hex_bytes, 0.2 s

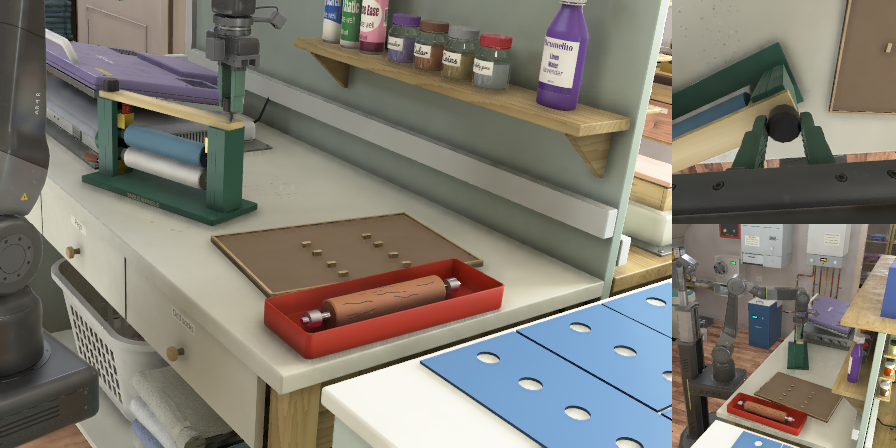R -161 352 1518, 0 100 0, 59 -1 -81, 31. Camera 570, 3 35 94, 100 -7 0

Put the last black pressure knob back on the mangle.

7F9805814800800800FFA
